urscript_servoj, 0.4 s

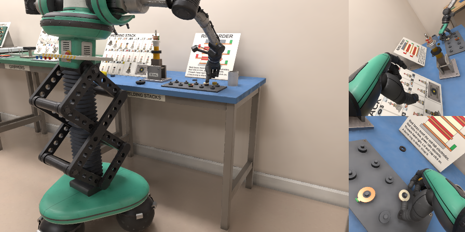R joints 89 81 -113 91 125 -30 -44, 468 -390 774, -7 12 -99, 86 50 0, 22, tips 17 21 106, 17 72 107, 6 43 74, -10 40 66, -21 39 59. L joints -3 93 12 119 138 -40 -52, 455 216 1040, 21 -37 -91, -46 78 -42, 47, tips 15 -4 125, 15 -90 125, 7 -43 74, -10 -40 66, -22 -39 60. Torso joints 241. Base. Camera -790 -1147 1049, 76 58 -30, 61 -79 -1
servoj([1.5515, 1.4061, -1.9714, 1.5857, 2.1809, -0.5269, -0.7682]) # right
rq_move(197) # right
set_thumb([0.017, 0.021, 0.106]) # right
set_index([0.017, 0.072, 0.107]) # right
set_middle([0.006, 0.043, 0.074]) # right
set_ring([-0.010, 0.040, 0.066]) # right
set_little([-0.021, 0.039, 0.059]) # right
servoj([-0.0601, 1.6223, 0.2030, 2.0713, 2.4041, -0.7023, -0.9133]) # left
rq_move(129) # left
set_thumb([0.015, -0.004, 0.125]) # left
set_index([0.015, -0.090, 0.125]) # left
set_middle([0.007, -0.043, 0.074]) # left
set_ring([-0.010, -0.040, 0.066]) # left
set_little([-0.022, -0.039, 0.060]) # left
set_torso([0.241])
set_base([0.000, 0.000, 0.0000])

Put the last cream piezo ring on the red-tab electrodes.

servoj([1.5353, 1.3926, -1.9765, 1.5704, 2.2067, -0.5082, -0.7957]) # right
rq_move(221) # right
set_thumb([0.017, 0.026, 0.107]) # right
set_index([0.017, 0.065, 0.108]) # right
set_middle([0.006, 0.044, 0.074]) # right
set_little([-0.021, 0.039, 0.060]) # right
servoj([-0.0614, 1.6239, 0.2033, 2.0708, 2.4068, -0.7015, -0.9153]) # left
rq_move(128) # left
set_thumb([0.015, -0.004, 0.124]) # left
set_little([-0.021, -0.039, 0.059]) # left
set_base([0.000, 0.000, -0.0002])
